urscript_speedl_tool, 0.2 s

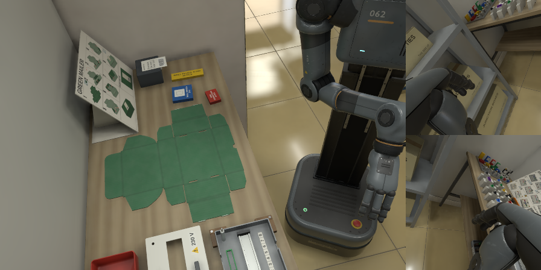R 368 816 432, 0 100 0, -37 0 -93, 96, tips 17 -13 122, 29 106 123, 6 107 125, -18 107 121. L 719 806 348, 0 100 0, 37 0 93, 96, tips 17 13 122, 29 -106 123, 6 -107 125, -18 -107 121. Base. Camera 1776, -9 76 64, 99 12 0

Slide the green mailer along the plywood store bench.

speedl(in_tool([0.000, 0.000, 0.000, 0.00, 0.00, 0.00]), a=5) # right
rq_move(0) # right
set_thumb([0.000, 0.000, 0.000]) # right
set_index([0.000, 0.000, 0.000]) # right
set_middle([0.000, 0.000, 0.000]) # right
set_ring([0.000, 0.000, 0.000]) # right
speedl(in_tool([0.002, -0.001, 0.000, 0.00, 0.00, 0.00]), a=5) # left
rq_move(0) # left
set_thumb([0.000, 0.000, 0.000]) # left
set_index([0.000, 0.000, 0.000]) # left
set_middle([0.000, 0.000, 0.000]) # left
set_ring([0.000, 0.000, 0.000]) # left
set_base([0.021, -0.001, -0.55])
